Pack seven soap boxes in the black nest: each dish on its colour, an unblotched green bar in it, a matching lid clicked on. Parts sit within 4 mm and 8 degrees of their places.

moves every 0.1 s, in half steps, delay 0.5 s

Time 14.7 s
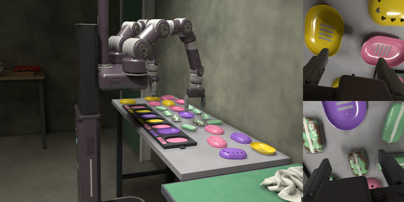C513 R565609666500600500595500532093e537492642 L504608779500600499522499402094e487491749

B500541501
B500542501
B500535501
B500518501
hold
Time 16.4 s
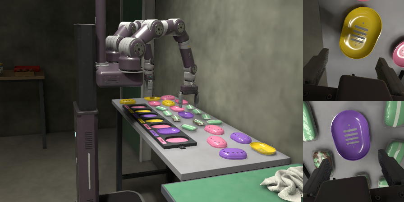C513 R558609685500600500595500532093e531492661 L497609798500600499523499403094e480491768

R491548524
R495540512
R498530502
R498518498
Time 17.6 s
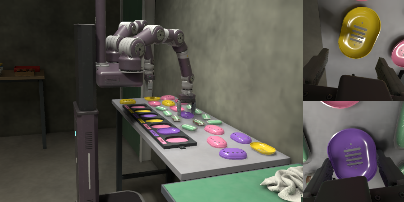C513 R556624691500600500594500533084e531506667 L497609798500600500523500403094e480491768

R468446492500532502500
R442460491500548502500
R422474490500560502500
R408488489500566500500
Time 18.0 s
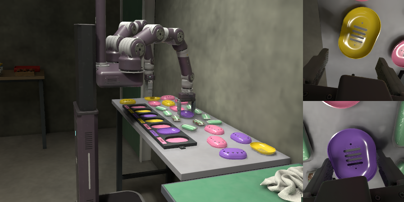C513 R556620691501600500594500533084e530504667 L497609798500600500523500403094e480491768

R403494486500568502500
R401498484500570502500
R401500484500570502500
R401500486500568500500
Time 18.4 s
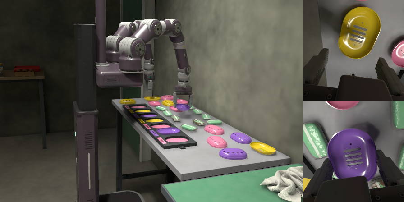C513 R546610690501600500600499501084e524490667 L497609798500600500523500403094e480491768

R399500486502568502500
R399500486502570502500
R405500485500568502500
R420504490500562500500
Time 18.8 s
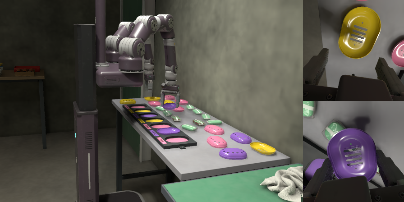C513 R528610688501600500591499459084e516486669 L497609798500600500523500403094e480491768

R440512493500554500500
R468524498500534500500
R490532499e494536508
R500524498e504524508
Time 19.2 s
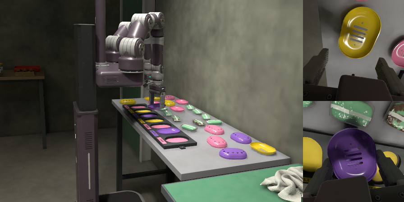C513 R508610685500600500561500421084e504484673 L497609798500600500523500403094e480491768

R500508498e502510504
Re502500500
hold
R498498498500502500500
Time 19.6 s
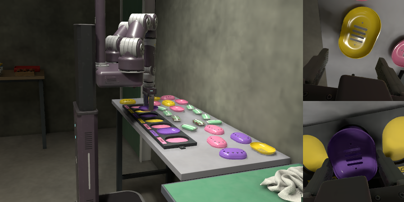C513 R498614684501600499533499406084e495486677 L497609798500600500523500403094e480491768

hold
R498500498500500500500
L502500498500502500500
L520518499500510500500
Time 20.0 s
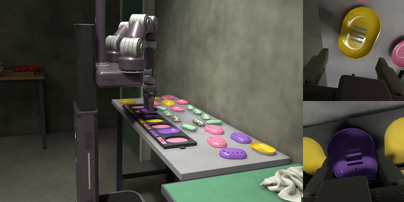C513 R498616684500600500533500406084e496489678 L497609798500600500523500403094e480491768

R500500498 L536538500500516500500
R500512498 L538548498502518500500
R500524496 L530548500502514498500
R498528494 L516538499
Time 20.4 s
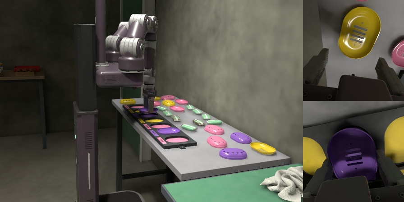C513 R498616684500600500533500406084e495489678 L497609798500600499522500402094e481492768

R498524496 L504526498
R498514498 L498514496
R498506498502500500510 L500508498500500500487
R498502498500500500509 L500502498
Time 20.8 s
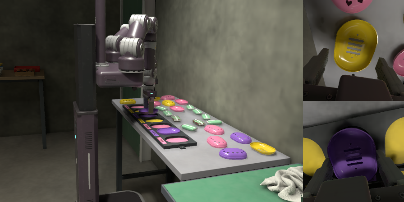C513 R498618684500600500533499406084e496490678 L503617798499600500512500401094e485499768

R500500498500500500500
hold
R500494498 L498494498
R498472498 L498472498502500500496
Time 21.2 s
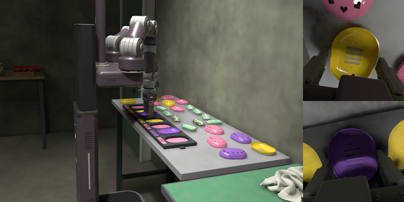C513 R498622684500600500533500406084e496495680 L505622798500600500511500401094e486505769

R500448498500496500500 L498446496
R510444507500484500500 L497438482500500500500
R525456515500468500500 L494446464498498500500
R546472531500450500500 L490462437498494500500
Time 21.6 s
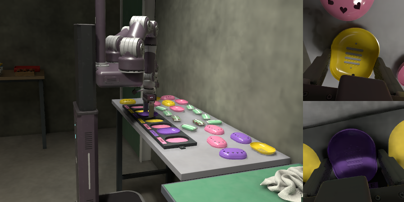C513 R498622684500600500533500406093e496495680 L505623798500600499510499401084e486506769

R568480546500438500500 L485476413500492500500
R579490555500432500500 L482488395500492500500
R583494557500428500500 L480492387498492500500
R583496557500428498500 L478494385498492500500
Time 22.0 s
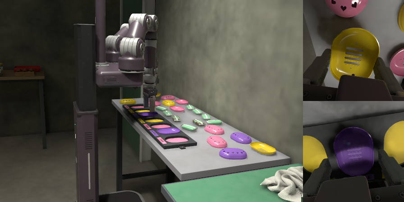C513 R499613685500600500540500408093e496487677 L504613796500600500511500401084e486497767

R583498557500430498500 L478496387498492500500
R583500559502430498500e522520501 L478498387498494500500e532488462
R585500559502428498500 L480500385498494502500
R585500559500428498500 L480502385498492500500
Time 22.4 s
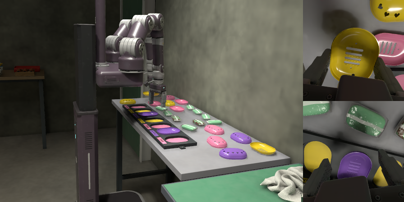C513 R513610695499600500576500435093e503485676 L502609778500600501516501401084e487487760

R581502555500430498500 L480504385498492500500
R566498546502436498500 L478502387498492500500
R548498533502444498500 L478500387498492500500
R525498517502466498500 L478498385498492498500
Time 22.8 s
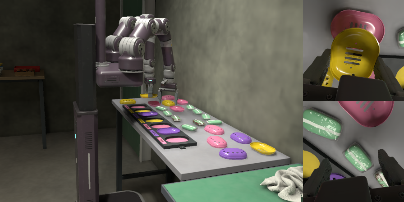C513 R531610707500600500598500480093e512491676 L497608755500600500521500402084e492483751

L478500389498492498500
R500498498500498498500 L481502407498494500500
R498500498 L486508431498494500500
L492522461
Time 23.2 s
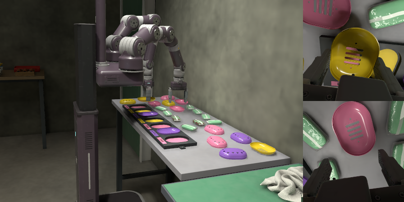C513 R546610718499600500596501528093e518502678 L493609732499600501527501404084e500483738

L499534486
L498526498498500500500
hold
hold
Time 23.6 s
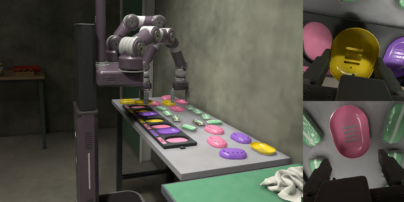C513 R549610719500600499593500538093e520504678 L490609712500600501532501405084e508486716

hold
hold
R491518518 L500498498
R484538537502498500500 L500500498
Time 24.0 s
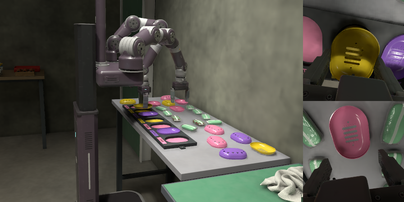C513 R549610719500600499593500538093e519505678 L489615709500600500533500406084e511492711

R482550539 L500514502e514518507
R486548529 L498526504e521536511
R491542514e496536506 L496528502e514536509
R496528504 L498522500
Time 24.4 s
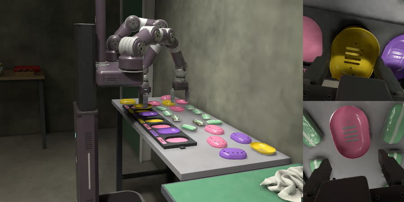C513 R548611721500600500593500538093e519507679 L489615709500600500533500406084e511492711

R498516498 L498514498
R498508500500500500488e498520496 L498508498500498500510
Re498514494 L498502498500498500509
L500500498
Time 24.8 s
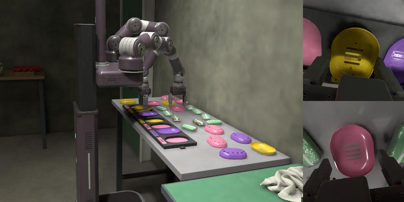C513 R546620727500600500592500538093e517517682 L489618710500600500533500406084e513496712

R500498498
R500494498
R500470498500500500496
R498448494
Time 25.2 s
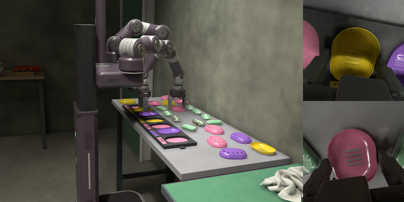C513 R545624727500600500592500538084e517521682 L489621710500600500534500406094e514500713

R497440480500508500500
R494446462500516500500
R492460431500526500500
R491474405500534502500 L498494498
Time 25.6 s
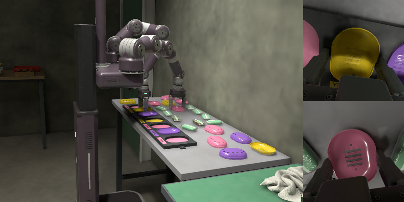C513 R545623727500600500592500538084e517522682 L489621710500600500534500406093e514500713

R490486387498536502500 L498472498
R489492381498536502500 L502448498500498500500
R489496379498536500500 L512444493500484500500
R489498379498538500500 L525456485500466500487
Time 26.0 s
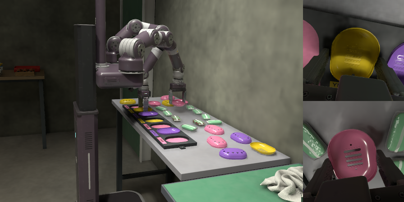C513 R545611720501600501596499529084e517504679 L489621710500600500534500406092e514500713

R489500379498538500500 L546470475500446500500
R489500377498538500500 L564480468500432500484
R489500377498536502500 L576488462500426502500
R489500377498536502500 L580494460500426500500
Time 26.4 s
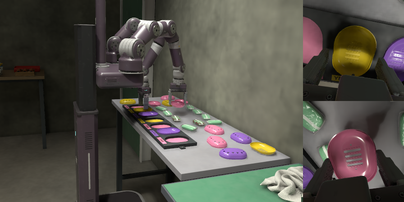C513 R543610697500600501600500503084e521491670 L490613710500600500538500407093e511491712

R489500379498538500500 L580498458500426500500
R489500379498538500500e538490434 L580498458500424500500
R489500381500536500500e548492433 L580498460500424500500e509500480
R489500381500536500500e547496420 L578500462500426498500e503512476
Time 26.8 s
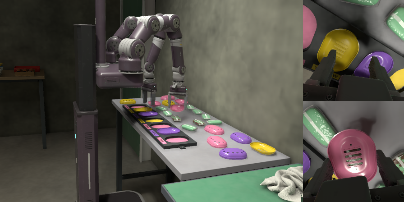C513 R541610675500600501598500480084e524486662 L500609705500600500569500428066e510484706

R489502379500538500500 L564500470500430498500
R489500379498538500500 L545496477500440498500
R487498381496538500500 L523498487500462498500
R487498381496536500500
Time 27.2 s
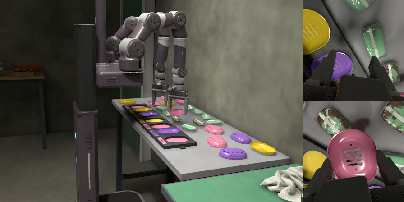C513 R539609651500600500589500455084e530483648 L517608696499600500597501474066e511482697

R487500381498536500500
R487500381498538500500
R487500381498538502500
R488500385496536502500
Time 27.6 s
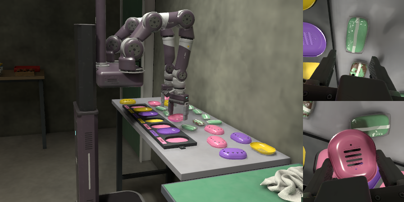C513 R536610626500600502574501433084e538482629 L530608690500600500598500520066e512484693

R489506405496534500500
R492512429498530500500 L498498502
R496524462498518500500
R499532488
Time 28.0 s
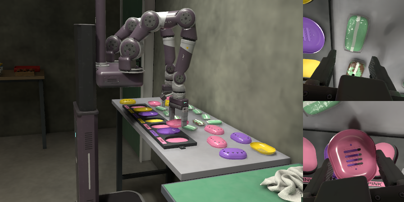C513 R534610602500600501554501416084e538483604 L530609690500600500597500523066e513485692

R500524500498502500500
hold
hold
hold
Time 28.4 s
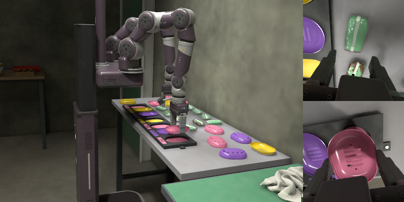C513 R532613584500600501534501406084e533485583 L530609690500600500597500523066e513485693

hold
hold
R498498502 L498500504
hold
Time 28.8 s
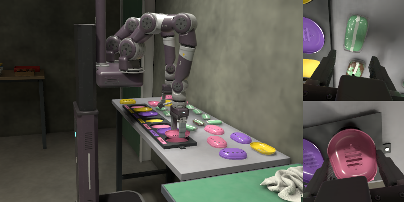C513 R533616584500600500533500406084e535489583 L530609690500600500597500523066e513485693

hold
R496498502
hold
L498502504
L493520522
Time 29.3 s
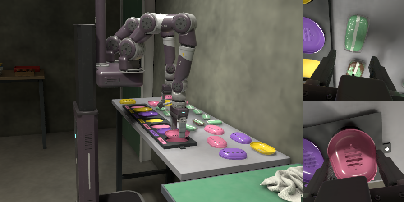C513 R533616584500600500533500406084e535489583 L530609690500600500597500523066e513485693

R498500502 L488538537500502500500
R500510504 L488550541
R500524506 L490550531500502500500
R498528504 L493540518
